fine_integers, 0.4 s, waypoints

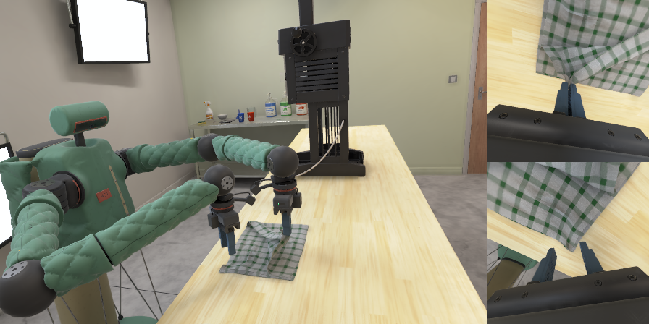R 776 -299 1012, 1 0 -100, 67 -74 1, 44. L 948 -254 1048, 0 -1 -100, 5 100 -1, 2. Camera 1092 -1110 1499, -28 93 -26, 96 26 -10
77582,-29875,101173,29249,11269,86,4368,94841,-25377,104791,-763,-31373,82,243

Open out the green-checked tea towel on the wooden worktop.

77328,-29869,95542,29234,11331,-9,4368,94929,-25387,104727,-735,-31411,39,193
